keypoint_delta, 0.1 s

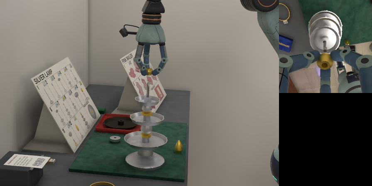R 40 275 1247, -1 100 0, 75 0 66, 21, tips 0 -19 146, 16 9 145, -16 9 145. Base. Camera 601, 1 27 96, 100 -4 0

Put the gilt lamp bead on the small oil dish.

R500511501512500508488500487t500522488i477484484m522485485 B500500500
